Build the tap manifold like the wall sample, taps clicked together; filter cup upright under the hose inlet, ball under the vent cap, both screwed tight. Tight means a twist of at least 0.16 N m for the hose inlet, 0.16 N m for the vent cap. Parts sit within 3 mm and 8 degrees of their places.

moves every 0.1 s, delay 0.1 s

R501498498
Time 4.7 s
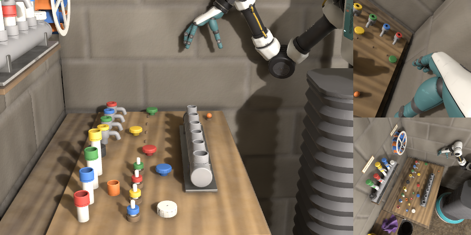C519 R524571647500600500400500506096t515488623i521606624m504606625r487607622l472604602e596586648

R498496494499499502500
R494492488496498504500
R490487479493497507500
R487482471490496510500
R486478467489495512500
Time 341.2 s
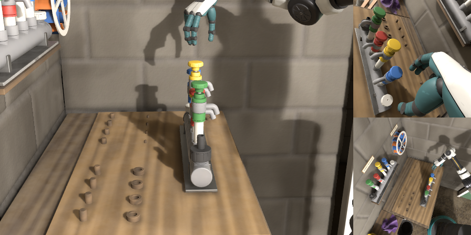C519 R519556592500600500431500428069t515505624i523589625m506589625r490540566l479538559e591525559

hold
hold
hold
hold
hold
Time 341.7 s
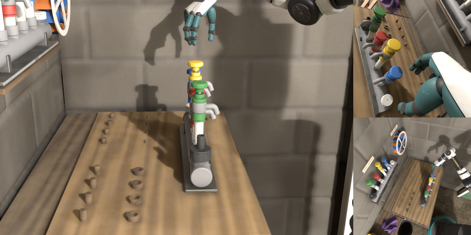C519 R519556592500600500431500428069t515505624i523589625m506589625r490540566l479538559e591525559

hold
hold
hold
R502498498
done
